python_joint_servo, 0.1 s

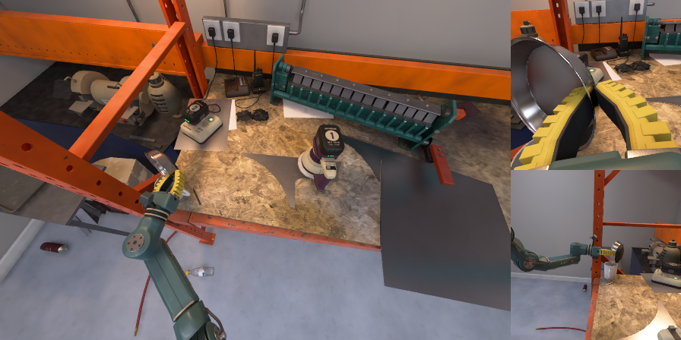R joints -52 7 15 64 -87 -51 -101, 479 321 376, 100 2 -8, 4 -98 21, 0. Torso joints 458. Base. Head 10 62. Camera 263 11 896, 46 8 -88, 17 -98 0
arm.servo_j([-0.914, 0.119, 0.267, 1.121, -1.521, -0.893, -1.769])
arm.gripper.move(0.000)
torso.move(0.458)
base.move(0.000, 0.000, 0.000)
head.move(0.176, 1.084)

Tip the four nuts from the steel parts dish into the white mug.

arm.servo_j([-0.918, 0.151, 0.210, 1.076, -1.710, -0.932, -1.646])
